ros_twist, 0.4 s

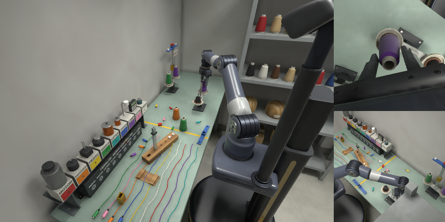R 389 -543 186, 1 0 -100, -71 70 0, 52. Base. Camera 125 785 830, 34 -75 -57, -92 -40 -2

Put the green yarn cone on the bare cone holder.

twist: {linear: {x: 0.001, y: 0.001, z: 0.037}, angular: {x: 0.00, y: 0.00, z: 0.00}}
gripper: {position: 0.055}
cmd_vel: {linear: {x: 0.000, y: 0.000}, angular: {z: 0.000}}
